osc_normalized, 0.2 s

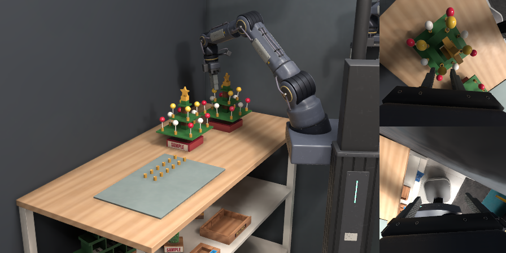R 358 -118 360, 0 0 -100, 0 -100 0, 110. L 452 543 206, -5 -13 -99, -94 -32 9, 37. Base. Camera -2098 464 962, 93 7 -35, 8 -100 0

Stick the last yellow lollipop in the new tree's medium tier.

[0.000, 0.000, 0.000, 0.000, 0.000, 0.000, -1.00, 0.002, -0.008, 0.102, 0.011, -0.006, 0.190, 0.40, 0.000, 0.000, 0.000]
